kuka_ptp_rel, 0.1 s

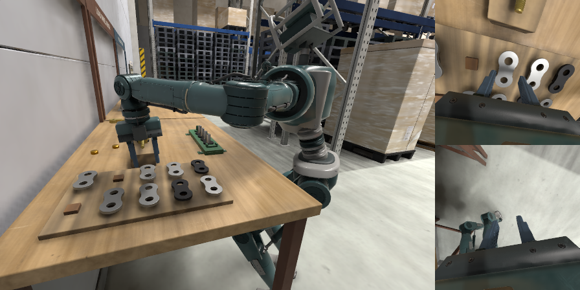R joints 134 97 -107 117 -81 115 35, 298 -451 166, 1 0 -100, -20 -98 0, 38. L joints 93 90 -90 91 -85 97 -41, 356 535 64, -7 -8 -99, -67 -73 11, 48. Torso joints 331. Base. Camera -65 911 307, 43 -84 -33, -88 -46 4

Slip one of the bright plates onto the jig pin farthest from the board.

L: PTP_REL {A1 -0.45, A2 -0.03, A3 -0.28, A4 -0.13, A5 -0.03, A6 -0.72, A7 -0.17}
